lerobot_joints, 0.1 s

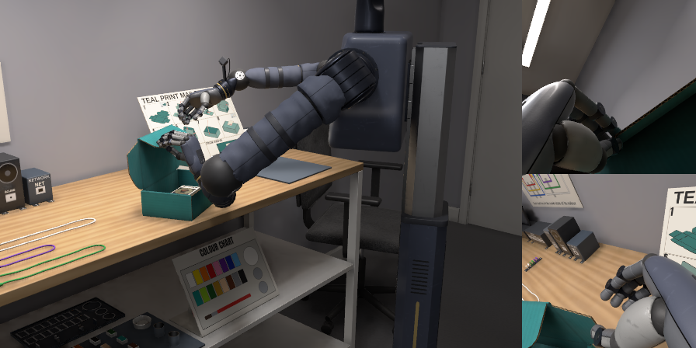R joints 66 61 -71 90 109 -30 33, 630 -216 1085, 4 82 -57, 100 -6 -1, 29, tips 15 25 124, 21 69 125, 4 69 125, -13 70 122, -27 72 109. L joints 51 23 -98 85 -86 -89 118, 590 41 1058, 99 -7 11, 12 8 -99, 0, tips 16 -40 123, 21 -52 126, 3 -52 126, -13 -50 123, -27 -47 108. Torso joints 767. Base. Camera -120 1450 1418, 28 -92 -28, -96 -29 -1
{"right_j1.pos": 66.1, "right_j2.pos": 60.8, "right_j3.pos": -71.1, "right_j4.pos": 90.3, "right_j5.pos": 108.7, "right_j6.pos": -29.9, "right_j7.pos": 33.3, "right_grip.pos": 31, "right_thumb_x.pos": 14.7, "right_thumb_y.pos": 24.5, "right_thumb_z.pos": 124.3, "right_index_x.pos": 21.1, "right_index_y.pos": 68.9, "right_index_z.pos": 125.2, "right_middle_x.pos": 4.0, "right_middle_y.pos": 69.0, "right_middle_z.pos": 125.4, "right_ring_x.pos": -12.9, "right_ring_y.pos": 70.2, "right_ring_z.pos": 121.9, "right_little_x.pos": -27.4, "right_little_y.pos": 72.2, "right_little_z.pos": 109.1, "left_j1.pos": 51.0, "left_j2.pos": 23.4, "left_j3.pos": -97.6, "left_j4.pos": 85.1, "left_j5.pos": -85.6, "left_j6.pos": -88.9, "left_j7.pos": 117.6, "left_grip.pos": 0, "left_thumb_x.pos": 15.7, "left_thumb_y.pos": -39.7, "left_thumb_z.pos": 123.4, "left_index_x.pos": 20.9, "left_index_y.pos": -52.2, "left_index_z.pos": 125.6, "left_middle_x.pos": 2.9, "left_middle_y.pos": -51.6, "left_middle_z.pos": 126.2, "left_ring_x.pos": -12.6, "left_ring_y.pos": -49.7, "left_ring_z.pos": 122.7, "left_little_x.pos": -27.2, "left_little_y.pos": -47.5, "left_little_z.pos": 108.4, "t1.pos": 766.5, "forward.pos": 0.0, "left.pos": 0.0, "turn_left.pos": 0.0}

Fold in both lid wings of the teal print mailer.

{"right_j1.pos": 66.1, "right_j2.pos": 60.5, "right_j3.pos": -71.1, "right_j4.pos": 90.0, "right_j5.pos": 108.7, "right_j6.pos": -30.0, "right_j7.pos": 33.2, "right_grip.pos": 30, "right_thumb_x.pos": 14.9, "right_thumb_y.pos": 24.7, "right_thumb_z.pos": 124.4, "right_index_x.pos": 21.1, "right_index_y.pos": 69.4, "right_index_z.pos": 124.6, "right_middle_x.pos": 4.0, "right_middle_y.pos": 68.9, "right_middle_z.pos": 125.4, "right_ring_x.pos": -12.9, "right_ring_y.pos": 70.1, "right_ring_z.pos": 121.9, "right_little_x.pos": -27.3, "right_little_y.pos": 72.0, "right_little_z.pos": 109.0, "left_j1.pos": 50.2, "left_j2.pos": 21.9, "left_j3.pos": -97.8, "left_j4.pos": 80.8, "left_j5.pos": -87.0, "left_j6.pos": -90.5, "left_j7.pos": 120.0, "left_grip.pos": 0, "left_thumb_x.pos": 21.1, "left_thumb_y.pos": -79.5, "left_thumb_z.pos": 98.2, "left_index_x.pos": 18.8, "left_index_y.pos": -28.6, "left_index_z.pos": 113.5, "left_middle_x.pos": 5.2, "left_middle_y.pos": -37.5, "left_middle_z.pos": 118.4, "left_ring_x.pos": -11.6, "left_ring_y.pos": -42.0, "left_ring_z.pos": 119.2, "left_little_x.pos": -27.1, "left_little_y.pos": -47.6, "left_little_z.pos": 108.5, "t1.pos": 766.2, "forward.pos": 0.0, "left.pos": 0.0, "turn_left.pos": 0.0}
